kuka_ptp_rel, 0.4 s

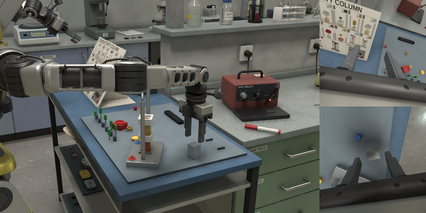R joints 96 54 -109 66 -81 80 13, 522 -418 91, 0 0 -100, -4 -100 0, 53. L joints 130 72 -102 129 -104 68 53, 459 241 343, 78 -13 -62, -17 -98 0, 54. Torso joints 433. Base. Camera -296 -1194 607, 61 71 -34, 76 -65 0

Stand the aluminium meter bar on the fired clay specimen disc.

R: PTP_REL {A1 -3.78, A2 -0.76, A3 -0.14, A4 -1.18, A5 -0.30, A6 -3.65, A7 -0.84}
L: PTP_REL {A1 0.02, A2 0.06, A3 0.01, A4 0.05, A5 0.01, A6 0.01, A7 -0.01}
